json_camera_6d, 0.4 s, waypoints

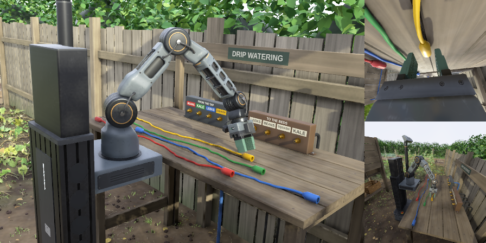R 250 104 1369, 23 97 -8, 75 -13 64, 41. Base. Camera 484, 4 -97 -25
{"arm": {"position": [0.250, 0.104, 1.369], "rotation": [-0.614, 0.205, 0.762, 0.755, -0.130, 0.643], "gripper": 0.041}, "base": [0.000, 0.000, 0.000]}

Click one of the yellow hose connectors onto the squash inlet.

{"arm": {"position": [0.256, 0.129, 1.372], "rotation": [-0.614, 0.206, 0.762, 0.754, -0.132, 0.643], "gripper": 0.001}, "base": [0.000, 0.000, 0.000]}
